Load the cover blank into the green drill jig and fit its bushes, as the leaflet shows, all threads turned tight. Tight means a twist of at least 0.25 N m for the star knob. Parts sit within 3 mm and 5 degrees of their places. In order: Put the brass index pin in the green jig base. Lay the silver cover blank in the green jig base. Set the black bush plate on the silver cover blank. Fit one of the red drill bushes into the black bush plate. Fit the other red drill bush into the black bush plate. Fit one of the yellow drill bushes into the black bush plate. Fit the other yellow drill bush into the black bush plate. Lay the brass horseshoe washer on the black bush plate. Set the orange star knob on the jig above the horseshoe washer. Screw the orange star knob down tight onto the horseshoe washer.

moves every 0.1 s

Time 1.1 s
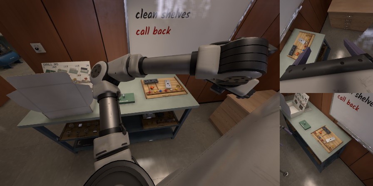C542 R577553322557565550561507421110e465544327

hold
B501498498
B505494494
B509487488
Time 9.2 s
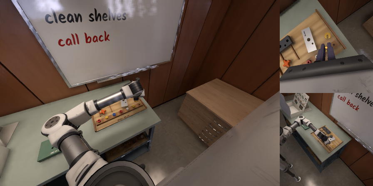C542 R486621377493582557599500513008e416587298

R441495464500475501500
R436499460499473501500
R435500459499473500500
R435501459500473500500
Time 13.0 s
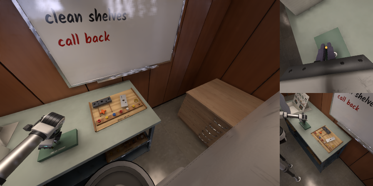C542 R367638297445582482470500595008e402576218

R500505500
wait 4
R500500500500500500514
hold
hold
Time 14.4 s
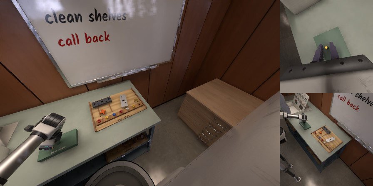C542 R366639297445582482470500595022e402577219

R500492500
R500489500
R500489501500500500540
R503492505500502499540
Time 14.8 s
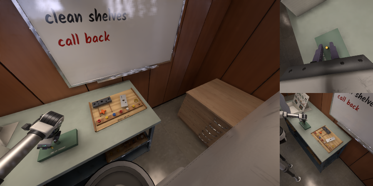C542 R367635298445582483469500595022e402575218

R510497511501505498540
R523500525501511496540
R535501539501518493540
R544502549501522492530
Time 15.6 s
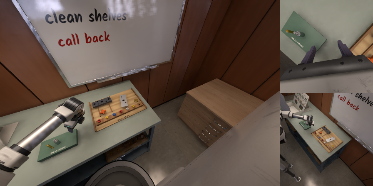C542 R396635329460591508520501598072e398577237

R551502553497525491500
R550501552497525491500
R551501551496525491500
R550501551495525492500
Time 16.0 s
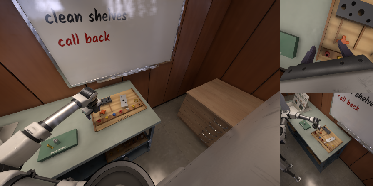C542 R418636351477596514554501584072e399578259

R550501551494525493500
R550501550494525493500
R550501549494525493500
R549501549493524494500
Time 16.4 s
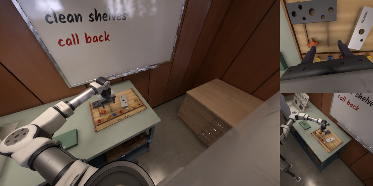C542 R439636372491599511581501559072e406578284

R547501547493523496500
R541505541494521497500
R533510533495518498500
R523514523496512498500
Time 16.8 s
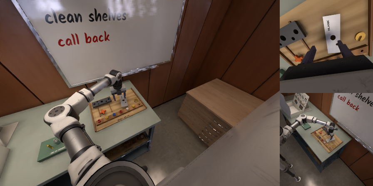C542 R457638390499600502595501532072e421579306

R514515514498507499500
R506511506499503500500
R501506502
hold
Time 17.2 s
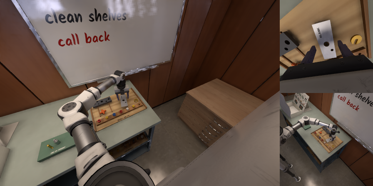C542 R461643394500600499597501525072e426581311

hold
R500500500
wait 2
R500503499
R501506498501500499500
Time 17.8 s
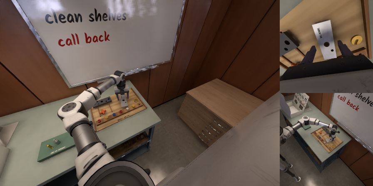C542 R461644394499600500597501525072e426581310

R501508498
R500509499
R500509499
R500508500
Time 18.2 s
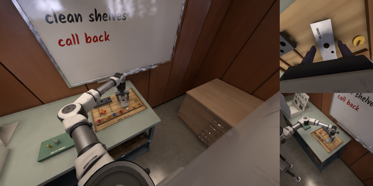C542 R461647393500600501597500525072e425583310

R500506500
R501504500
hold
hold
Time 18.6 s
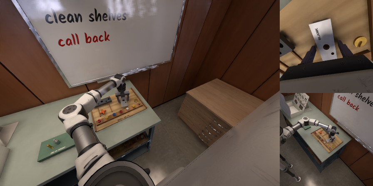C542 R461649393500600501597500525072e425584310

R500500500500500500460
R500500500500500500460
R500500500500500500460
hold
R500500500500500500460
R500500500500500500460
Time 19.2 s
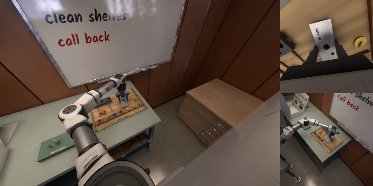C542 R461649393500600501597500525053e425584310

R500500500500500500490
R500500500500500500490
R500500500500500500490
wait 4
R500494500e499501498
R499485499
R496471497500501500500
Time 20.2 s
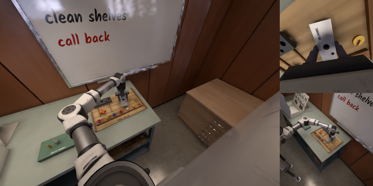C542 R461645392500600501597500525053e425584309

R492459492500503500500
R480456480500509500500
R468460467500514500500
R458472458500518500500
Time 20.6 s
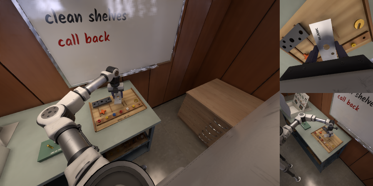C542 R453630385500600501599500514053e417576301

R454484453499520500500
R452494451499521500500
R452497451499521500500e474503445
R452499451499521500500
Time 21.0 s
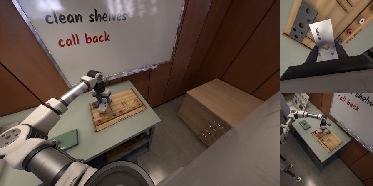C542 R431626363500600501598500480053e404575279

R453500451499521500500
R453500451500521500500
R452499451500521500500
R452499451499521500500
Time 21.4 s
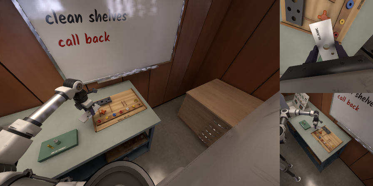C542 R413626345500600501589501455053e398576255

R453500451499521500500e498503449
R453500451499520500500e501503451
R453499452500520500500e504502454
R453498453500520500500e506502457
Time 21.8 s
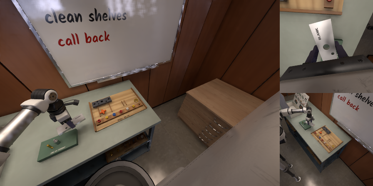C542 R391626322500600501569500428053e399576234

R456500454499520500500
R462505460499517501500
R469510468500514501500
R479513479500510500500
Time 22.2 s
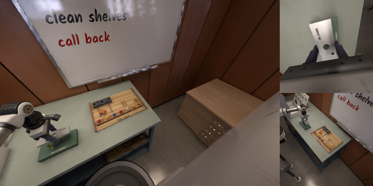C542 R376629306500600500551500414053e401578221

R487514487500506500500
R494510494
R498505498
R500501500
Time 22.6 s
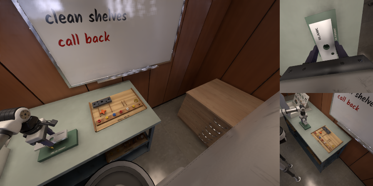C542 R373633304500600500548500412053e402580218

hold
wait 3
R500501501
R499504502
R499506502
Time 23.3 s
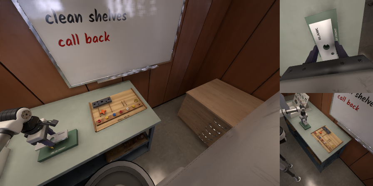C542 R373634304500600500548500412053e402580219

R500505501500501500500
R500506500
R500507500500500500500
R500508500
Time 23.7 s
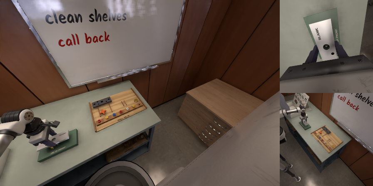C542 R373637305500600500547500412053e402582219

R500508500
R500510500
R500511500
R500512500
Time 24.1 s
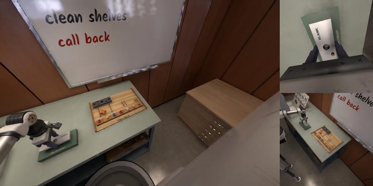C542 R373641305500600500547500412053e402584219

R500512500
R500511500
R500508500
R500505500
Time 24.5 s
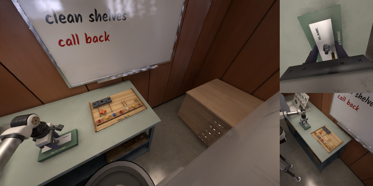C542 R373646305500600500547500412053e402586219

R500503500
R500502500
hold
hold
R500500500500500500515
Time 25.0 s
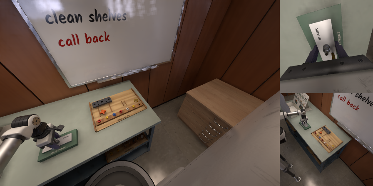C542 R373647305500600500547500412053e402587219

hold
hold
hold
hold
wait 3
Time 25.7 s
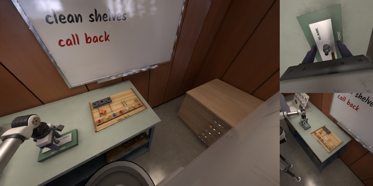C542 R373647305500600500547500412068e402587219

R500493500
R500484500500500501508
R501472502500497501500
R504467506499493500500e497488506
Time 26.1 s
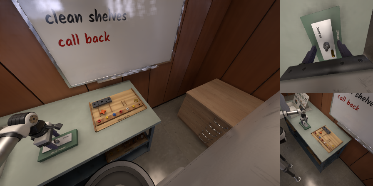C542 R373641305499600500549501413068e402583219

R509475518498481501500e494489518
R514487529497468502500e492492529
R518495538497459504500
R521498542497453505500
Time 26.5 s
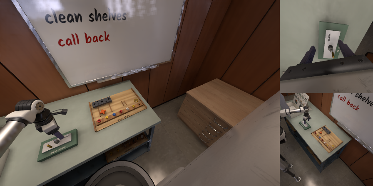C542 R379633316497600496579500439076e399579230

R522500544498451506500
R522500544499451507500
R522500544500451509500
R522500544501451510500e503502550
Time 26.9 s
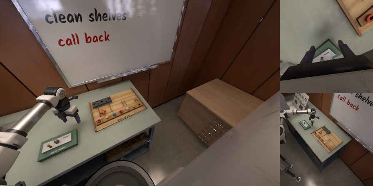C542 R387633332493599491600507497076e398577250

R522500545502451511500
R522501545503451511500
R522501545504451512500e511489550
R522500544506452513500e514487549
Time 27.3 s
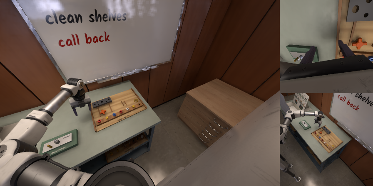C542 R397634353485598485569521569076e402577271

R521499545507452513500e518493547
R521499545509453514500
R521500545510453514500
R521500543510455514500
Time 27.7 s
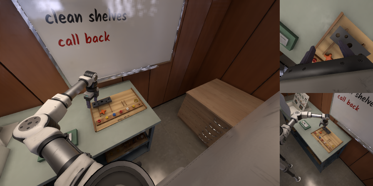C542 R406633372477596483505518598076e411575292

R518504538510460513500
R515509532510467511500
R510514522508477508500
R506515513505486505500
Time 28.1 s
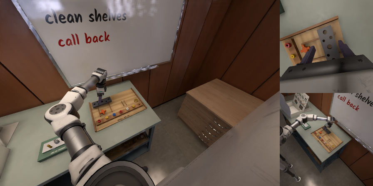C542 R413637385471594483456503590076e421577306

R503511506
R502506503501498501500
hold
R500501500
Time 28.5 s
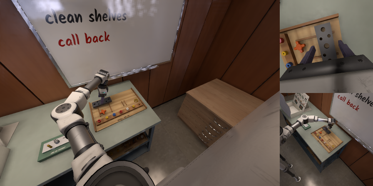C542 R414640387470594483451500587076e423579308

hold
hold
hold
R500504499500500499500
R500508499
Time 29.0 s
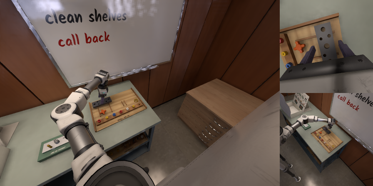C542 R414641387470594483451500587076e422579307

R499512499
R499513499
R500513499
R500511500
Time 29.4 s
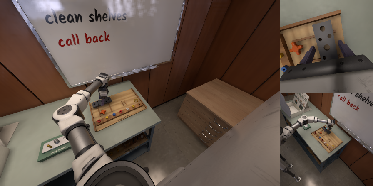C542 R414646387470594483451500587076e422582307

R500508500
R500505500
hold
R500501500
R500500500500500500460
R500500500500500500460
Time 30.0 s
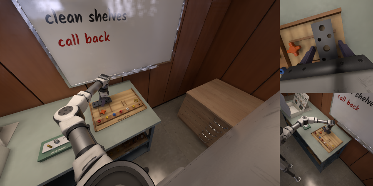C542 R414648387470594483451500587076e423583307

R500500500500500500460
hold
R501500500500500500460
R501500500500500500490
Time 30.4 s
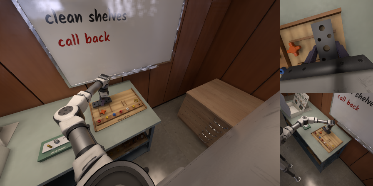C542 R414648387470594483451500587058e423583307

R500500500500500500490
R500500500500500500490
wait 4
R500492500
R500482499
R497465495
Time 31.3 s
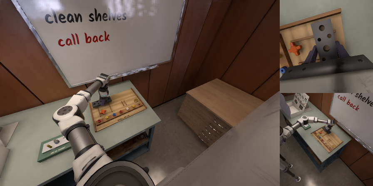C542 R414646386471594483451501587058e422582306

R493453486
R483449469
R475456453e468468454
R468471441500500500500e465473442
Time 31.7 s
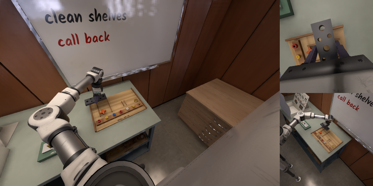C542 R408628375470594484451500587058e413571295

R467484435e468485435
R467493434e473493433
R467496435e480494435
R466496435499500500500
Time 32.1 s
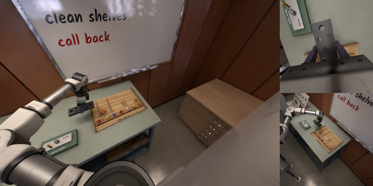C542 R394625348470594484452500587058e401567268

R466497434
R467496435500501500500
R468497437
R471501444
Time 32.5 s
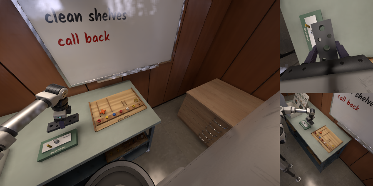C542 R379624321470594484453500588058e399565240

R476506454
R484511468
R491512479
R496508490
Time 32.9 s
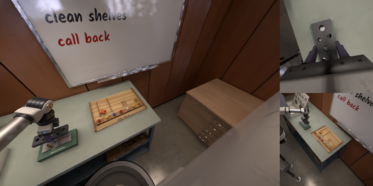C542 R372629306470594484453500588058e400567226

R499503497
R500499500
hold
hold
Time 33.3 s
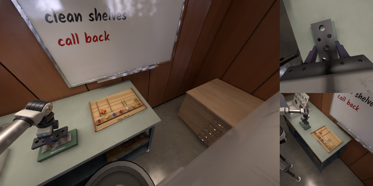C542 R371631305470594484452500588058e400567226

R501497500
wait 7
R501496499
hold
hold
hold
R501498499
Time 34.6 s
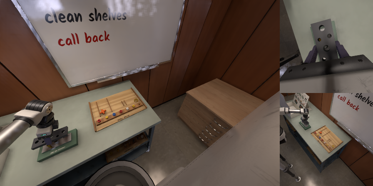C542 R371631305470594484452500588058e401567225

R502499497
R503500496500501500500
R503500497
R502501498
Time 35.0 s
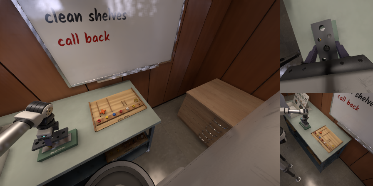C542 R372632304470594484453500588058e401568224

R502502499
R501503499
R501504500
R500505500
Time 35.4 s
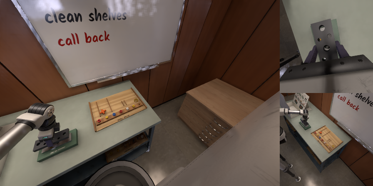C542 R372634304470594484453500588058e401569224

R501506500
R501506500
R501507500
R501507500
